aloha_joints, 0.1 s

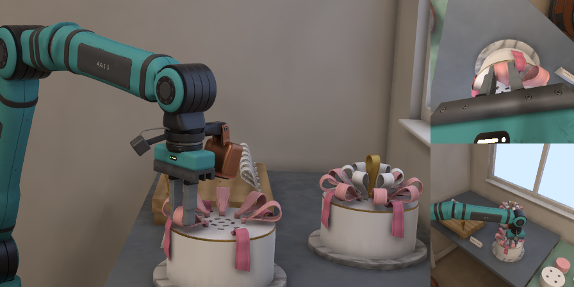R joints 65 18 79 0 83 -90, 383 -708 145, 0 0 -100, -41 91 0, 23. Base. Camera 38 -1865 521, 32 93 -20, 95 -32 3
[1.143, 0.310, 1.379, -0.002, 1.450, -1.567, 0.21, 0.000, 0.000, 0.000]

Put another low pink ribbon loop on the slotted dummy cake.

[1.143, 0.310, 1.378, -0.002, 1.451, -1.567, 0.18, 0.000, 0.000, 0.000]
